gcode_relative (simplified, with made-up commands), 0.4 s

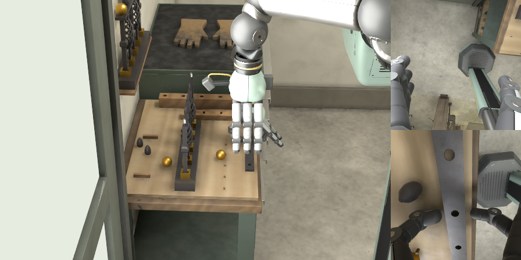R 363 -225 872, 0 2 -100, -100 3 0, 38, tips 0 -29 129, 23 99 133, 0 27 130, -23 101 131. L 409 338 1268, 0 0 -100, 0 -100 0, 126, tips 0 76 145, 23 -74 147, 0 -74 147, -23 -74 147. Base. Camera 479 1578 2025, 3 -85 -52, -100 -3 -1

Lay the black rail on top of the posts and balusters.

T1 G91 G1 X-0.2 Y0.0 Z-3.4 A0.0 B0.0 C0.0 S36.5
T1 M100 (middle) 0.0 -2.4 -0.7
T2 G91 G1 X-0.2 Y0.4 Z0.0
